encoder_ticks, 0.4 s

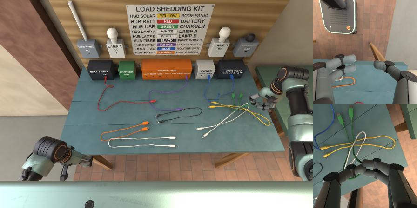R joints 24 34 65 30 -91 103, 520 -510 145, 4 -2 -100, -44 -90 0, 0, tips 0 -6 129, 12 2 130, -12 3 130. L joints -32 33 119 28 -83 -75, 258 343 77, 0 0 -100, 0 100 0, 36, tips 0 27 129, 12 -26 131, -12 -26 131. Torso joints 910. Base. Head 0 58. Camera 122 0 816, 52 0 -85, 0 -100 0
2321,2436,2792,2393,1015,3216,0,0,-6,129,12,2,130,-12,3,130,1684,2422,3402,2361,1103,1200,36,0,27,129,12,-26,131,-12,-26,131,910,0,0,2048,2049,2713

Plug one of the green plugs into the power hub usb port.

2290,2517,2971,2457,988,3295,0,0,12,114,12,-13,119,-12,-13,119,1683,2423,3402,2361,1103,1200,36,0,27,130,12,-26,130,-12,-27,131,910,0,0,2048,2047,2712
